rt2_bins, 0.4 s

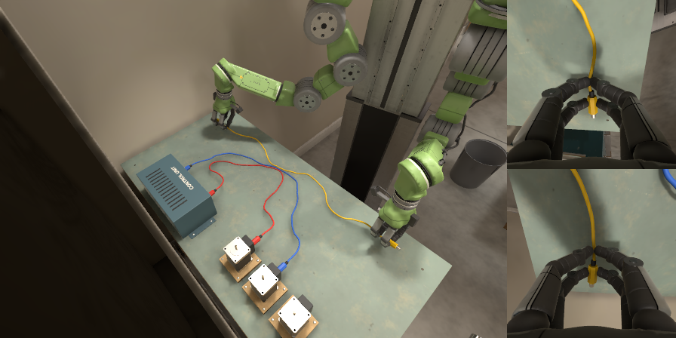R 235 -537 50, 6 -18 -98, 100 1 5, 0, tips 19 -4 147, 18 12 148, -18 14 145, -18 -11 145. L 361 200 51, 17 3 -99, -92 36 -15, 0, tips 18 3 147, 18 -9 147, -18 -10 145, -18 14 145. Base. Camera 844 163 814, -48 -44 -76, -60 79 -8

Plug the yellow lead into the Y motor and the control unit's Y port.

0 169 124 149 96 123 172 255 128 128 128 128 128 128 128 128 128 128 128 128 150 120 149 143 103 81 254 128 128 128 128 128 128 128 128 128 128 128 128 128 128 128
